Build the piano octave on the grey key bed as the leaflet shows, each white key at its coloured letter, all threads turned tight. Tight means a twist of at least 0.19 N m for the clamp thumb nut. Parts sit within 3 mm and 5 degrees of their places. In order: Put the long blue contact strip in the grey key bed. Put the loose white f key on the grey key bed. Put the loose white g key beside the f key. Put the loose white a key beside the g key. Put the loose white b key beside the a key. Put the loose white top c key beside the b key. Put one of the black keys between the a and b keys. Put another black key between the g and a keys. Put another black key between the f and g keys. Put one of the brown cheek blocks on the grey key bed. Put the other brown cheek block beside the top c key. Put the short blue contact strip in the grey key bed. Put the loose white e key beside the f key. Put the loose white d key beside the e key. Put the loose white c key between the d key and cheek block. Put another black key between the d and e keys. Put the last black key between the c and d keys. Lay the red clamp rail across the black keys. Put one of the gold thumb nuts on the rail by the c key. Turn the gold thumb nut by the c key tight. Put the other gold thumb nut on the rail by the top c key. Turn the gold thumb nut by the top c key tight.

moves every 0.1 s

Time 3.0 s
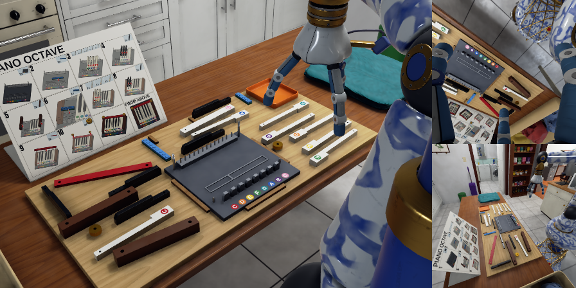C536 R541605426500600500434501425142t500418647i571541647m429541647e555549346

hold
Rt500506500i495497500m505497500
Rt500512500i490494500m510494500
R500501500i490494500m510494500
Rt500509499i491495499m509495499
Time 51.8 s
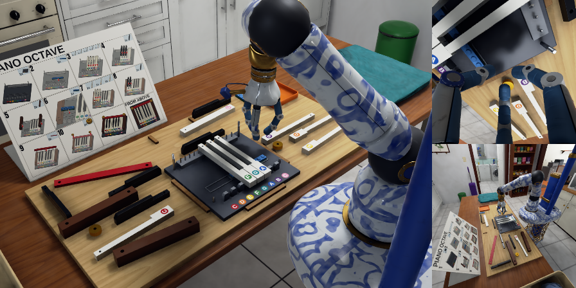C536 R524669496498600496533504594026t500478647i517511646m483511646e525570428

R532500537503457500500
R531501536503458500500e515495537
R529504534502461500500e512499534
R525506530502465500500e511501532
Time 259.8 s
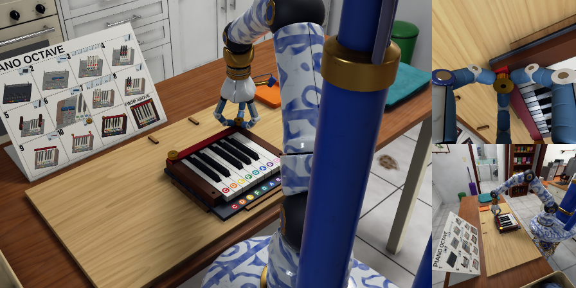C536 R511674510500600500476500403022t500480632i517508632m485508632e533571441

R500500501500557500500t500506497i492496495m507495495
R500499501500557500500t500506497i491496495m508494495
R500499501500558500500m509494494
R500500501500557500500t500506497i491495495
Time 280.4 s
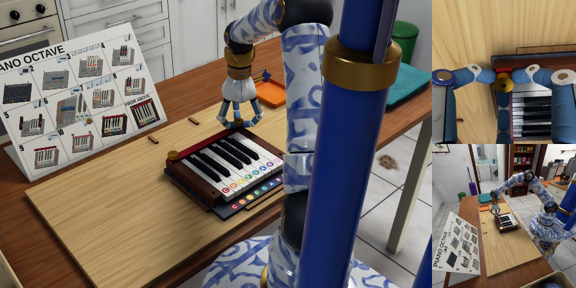C536 R511674510499600499512500401023t500479633i517510633m484509633e536572442

R500500500t500510494i487492491m511494491
Rt500509495i488492492m511494492
R500499500500516500500t500507496
R500499500500539500500t500507496
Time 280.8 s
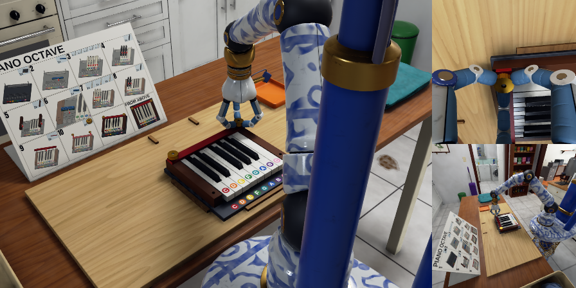C536 R511674510499600499504499400020t500481632i516509632m485509632e536572442

R500499500500553500500t500508495i488493492m511494492
R500499501500558500500t500509495i486493491m512493492
R500499501500558500500t500510494i485492490m513492490e482498495
R500499500500558500500i485492489m513491490
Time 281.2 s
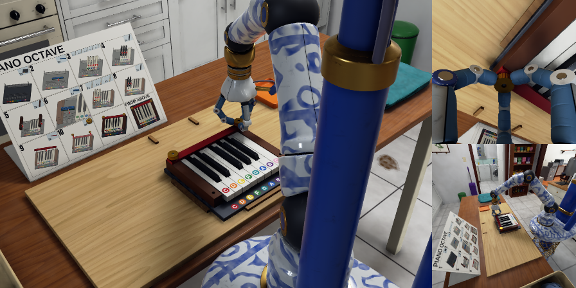C536 R511674510499600499436499423020t500482632i516509632m486509632e529571441

R500499500500558500500
R500499500500557500500
R501499500500558500500
R501499500499558500500
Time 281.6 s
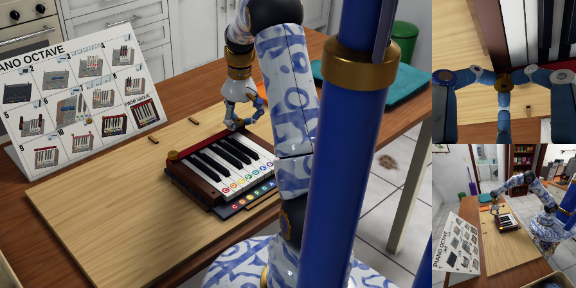C536 R511674510499600500401499512019t500482632i516508632m486509631e523571440

R501499500499558500500
R500499500500557500500
R500499500500557500500
R501499500500557500500
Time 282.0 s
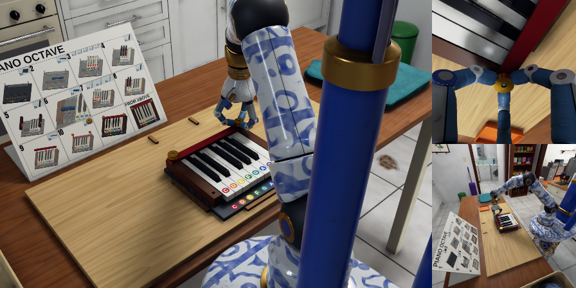C536 R511674510499600500447500585019t500482632i516508632m486509631e517572439

R501499500500557500500
R500499500499557500500
R500499500499558500500e482506497
R500499499500557500500
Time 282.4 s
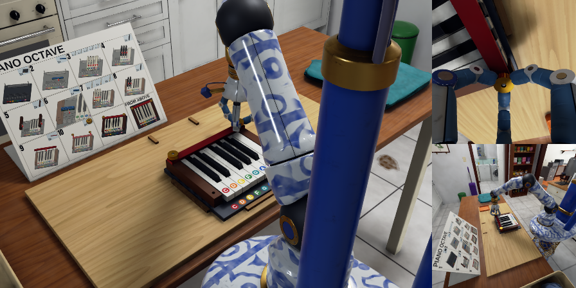C536 R511674510499600499531501595019t500482632i516508632m486508631e510574438

R500499499500558499500
R500499500500557500500
R500499500500557500500
R500499499500558500500
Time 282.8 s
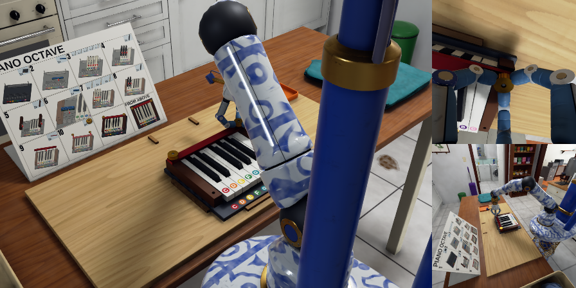C536 R512674510499600500593501537019t500482632i516508632m486508631e504577437

R499499500500558499500
R499499500499557499500
R499499500500558500500
R499499500500558500500i486493490m512491490e483512497
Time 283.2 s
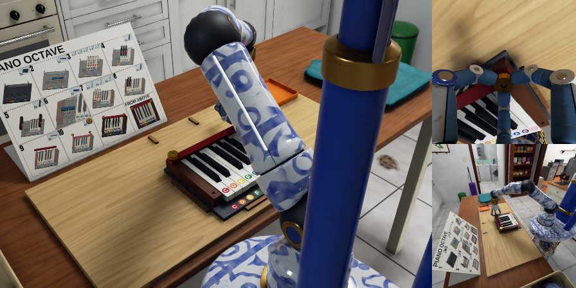C536 R511674510500600500587500451019t500482632i516508632m486508631e497580436

R499499500500557500500t500505498i493496496m506495496
R499499500500557500500t500499500i499500500m501500500
R500499500499542500500i501500500m499500500
R500499500499519500500t500498499i501500499m499501499
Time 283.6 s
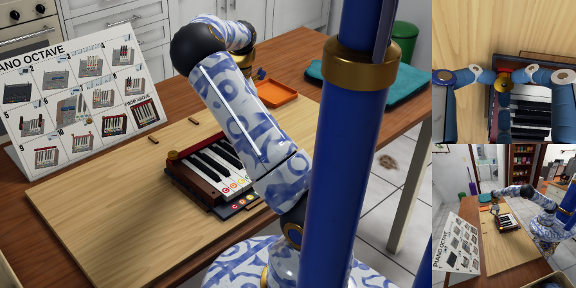C536 R511674510499600500532500405022t500480632i517509633m485509632e491585436

Rt500498499i501501499m498501499
R500500500t500497499i502502499m497501499
Rt500497500m497501500
hold
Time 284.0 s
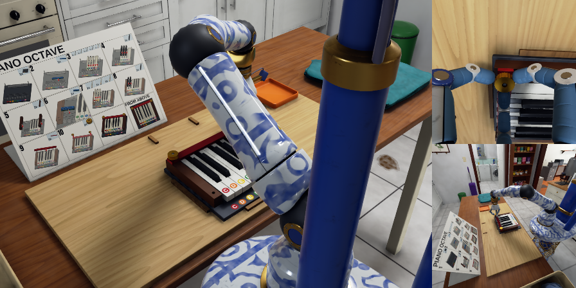C536 R511674510499600500523500403028t500477631i519511632m482511631e491585436

Ri501501500
R500500500500498499500t500500501m498501501
R501500500500480499500t500500501i501501501
R501500499500458500500
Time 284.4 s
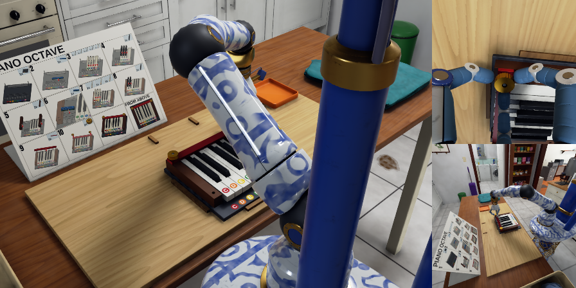C536 R511674510500600500529499404030t500476632i520511632m481511632e492585436

R501499499500449500500
R500499500500446500500
R501500500500446500500e511492501
R501500500500446500500
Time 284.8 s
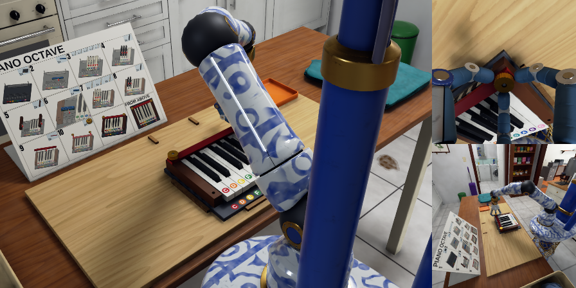C536 R511674510500600500592499461031t500476632i521512633m480512632e497580436

R501500500500446500500
R500499501500447501500
R500499501500446501500
R500499500500446500500
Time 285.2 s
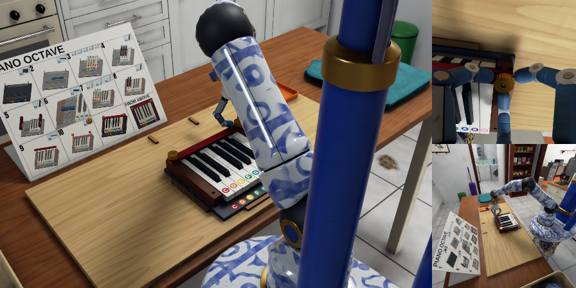C536 R511674510500600500591500542031t500476632i521512633m480512632e504577437

R500500500500447500500
R501500500500446500500
R501500501500447500500
R500500501500447500500
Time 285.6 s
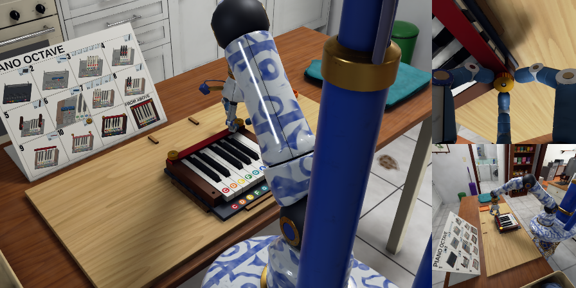C536 R512674510500600500532500595031t500476632i521512633m480512632e510574438

R499500500500446500500
R500499500500446500500e511497502
R500499500500446500500
R499500500499447500500
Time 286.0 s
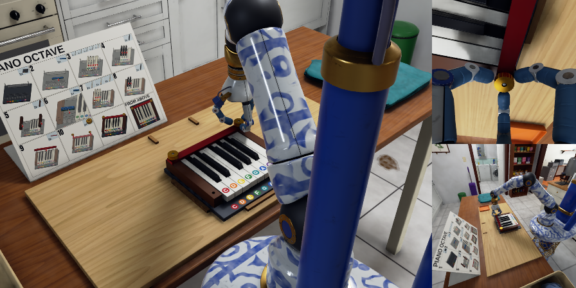C536 R511674510500600500452500588031t500476632i521512633m480512632e516572438

R500500500499446500500
R500500500500446500500
R500499500500446500500
R500499500500447500500
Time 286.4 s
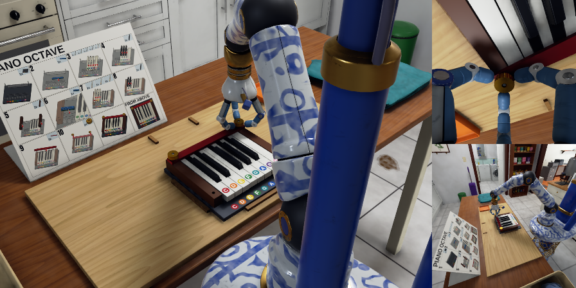C536 R511674510500600500403500523031t500476632i521512633m480512632e522572440

R499500500500447500500
R499500499500446500500
R500500499500447500500
R500500500500446500500t500502500i498499500m502499500
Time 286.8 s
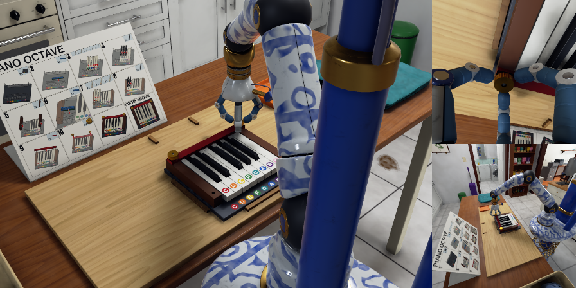C536 R511674510500600500416500445031t500476632i521512633m480512632e528571441

R500500500500446500500t500505500i496498500m504498500
R500500499500447501500t500505500
R500500499500446501500t500504500i496497500m504498500
R500500499500449500500t500499500i496497500m504498500e509501503
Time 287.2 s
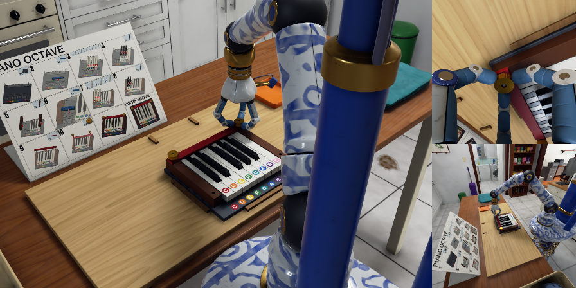C536 R511674510499600500473500404024t500481633i518510633m483510632e534572442

R500500500500467500500i499499500m501500500
R500500500500488500500t500503497i494497496m506497496
Rt500509495i488493491m511494492
Rt500512493i484490487m516491488
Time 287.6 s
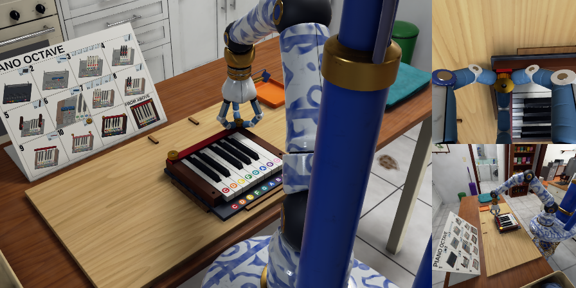C536 R511674510499600500514500401021t500481632i516510632m484509632e536572442

R500499500500503500500i485491489m515492489
R500499500500523500500
R500499500500545500500
R500498500500555500500m513492490
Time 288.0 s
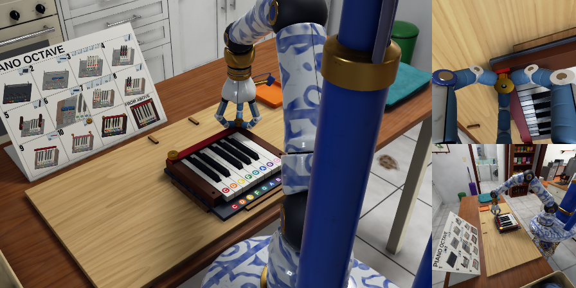C536 R511674510499600500479500402019t500482631i516509632m485509631e533572442

R500498501500558500500
R500499501500558500500
R500499501500558500500
R500499501500558500500
